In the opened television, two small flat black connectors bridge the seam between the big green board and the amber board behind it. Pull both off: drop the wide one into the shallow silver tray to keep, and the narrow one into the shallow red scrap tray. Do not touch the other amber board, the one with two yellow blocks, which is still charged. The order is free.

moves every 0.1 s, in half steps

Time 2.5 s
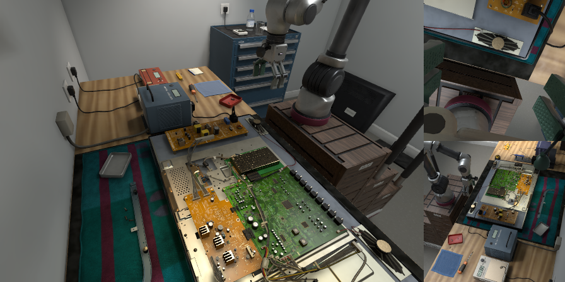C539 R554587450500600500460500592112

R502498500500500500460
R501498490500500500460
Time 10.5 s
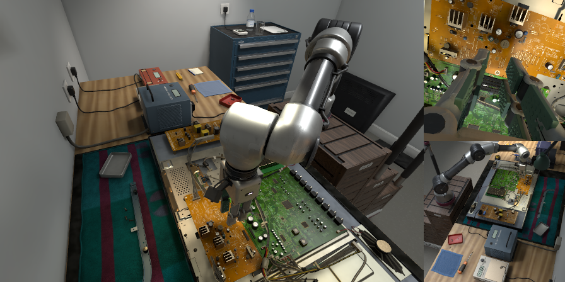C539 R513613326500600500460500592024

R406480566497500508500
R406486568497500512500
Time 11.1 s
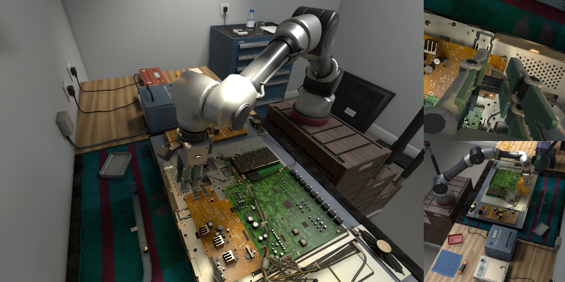C539 R483611346488599494460501592024

R406494568491500523500
R406494570491500523500
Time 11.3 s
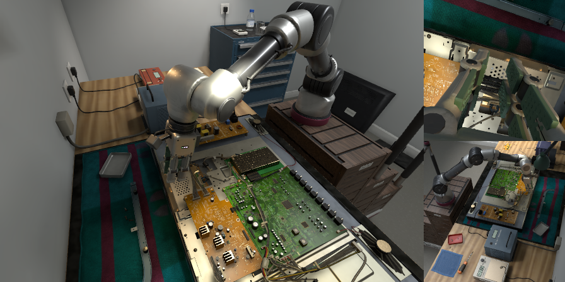C539 R473610353480598491460500592024

R407496570491500523500
R407494570491500523500
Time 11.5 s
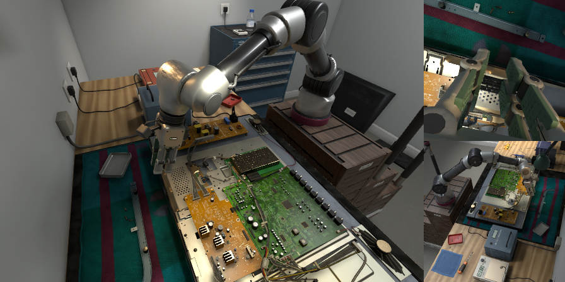C539 R464610360473596488460500592024

R406494568491500523500
R406494568492500521500
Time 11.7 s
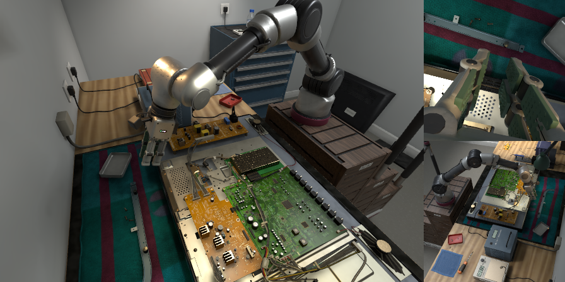C539 R454610367466593485460500592024

R406496568492500519500
R406496568494502515500
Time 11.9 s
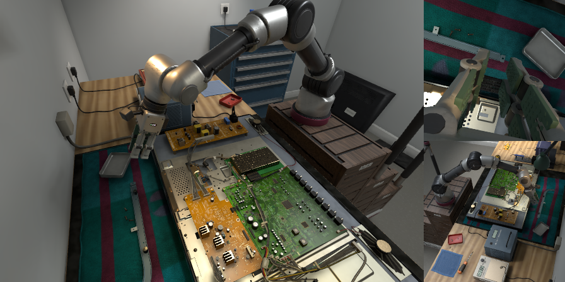C539 R444610374460590482460500591024

R406502566495502511500
R406510564497500510500
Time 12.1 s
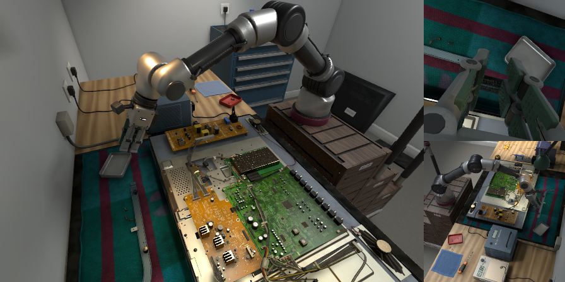C539 R434610381457588481460500592024

R408524564
R413538559500500504500
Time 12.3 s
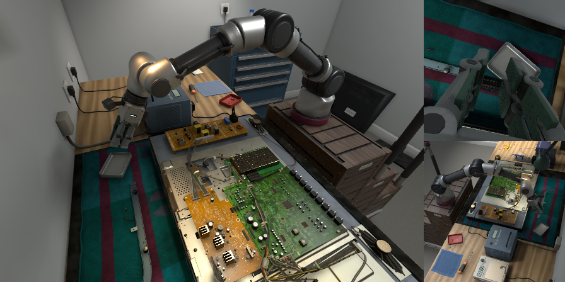C539 R425612387455587480460500592024

R426562550
R441580540
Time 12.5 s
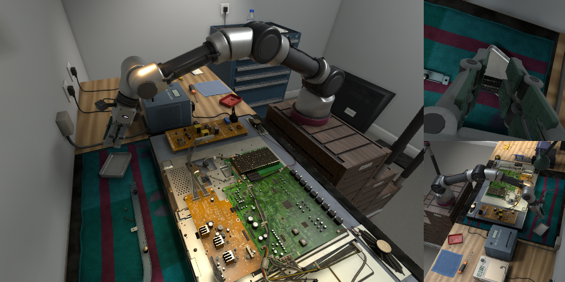C539 R416618393455587480460500592024

R463590526
R478588516
